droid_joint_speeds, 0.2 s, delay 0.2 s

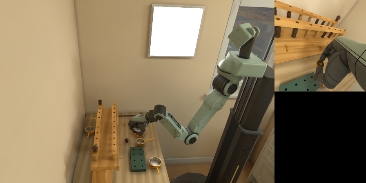R joints -23 21 121 -35 -111 41, 602 115 259, 11 4 -99, 79 -61 6, 8, tips 22 37 129, 24 73 130, 8 54 76, -13 51 67. Torso joints 667. Base. Camera 571 1096 1147, 3 -86 -51, -100 -7 5

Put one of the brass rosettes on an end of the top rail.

[-0.04, 0.50, -0.43, 0.37, 0.07, -0.45, 1.00, 0.000, 0.000, 0.000, 0.000, 0.000, 0.000, 0.000, 0.000, 0.000, 0.000, 0.000, 0.000, 0.000, 0.000, 0.000, 0.00]
